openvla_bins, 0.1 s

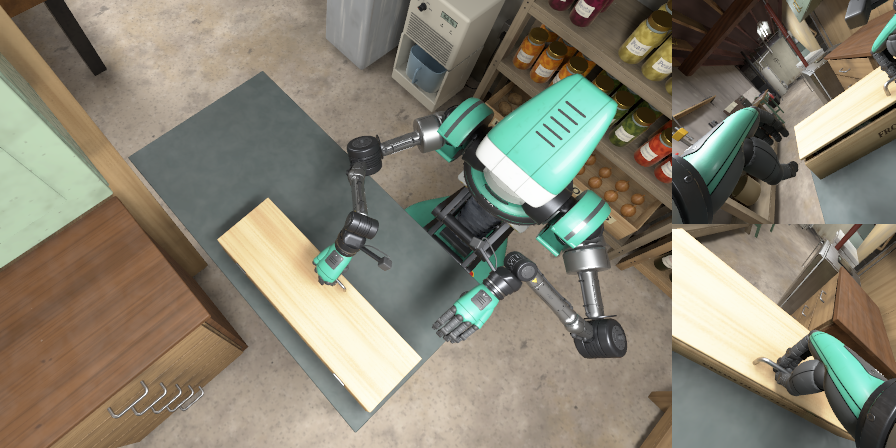R -5 145 1167, 0 33 94, -73 64 -22, 0, tips 15 41 124, 24 51 126, 5 49 124, -10 43 56, -22 42 51. L 263 237 1051, -40 60 69, 65 -34 68, 42, tips 14 -18 124, 21 -75 125, 4 -75 125, -13 -75 121, -28 -77 109. Base. Camera 1264, 5 -37 -93

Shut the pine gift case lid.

128 128 129 128 128 128 0 128 128 128 128 128 128 128 128 128 128 128 128 128 128 128 128 128 128 128 128 128 111 128 128 128 128 128 128 128 128 128 128 128 128 128 128 128 128 128 128
